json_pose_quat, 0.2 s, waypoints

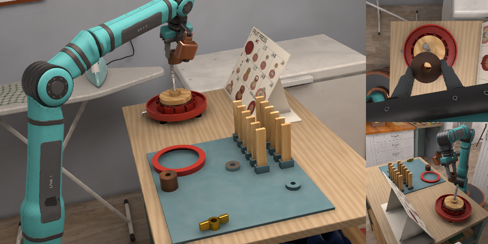R 585 492 268, -14 37 -92, 94 34 0, 49. Base. Camera 486 -1265 820, 5 90 -43, 99 -11 -11
{"arm": {"position": [0.585, 0.492, 0.268], "rotation": [0.167, -0.562, -0.802, -0.117], "gripper": 0.049}, "base": [0.000, 0.000, 0.000]}

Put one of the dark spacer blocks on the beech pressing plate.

{"arm": {"position": [0.574, 0.534, 0.271], "rotation": [0.177, -0.515, -0.832, -0.109], "gripper": 0.039}}
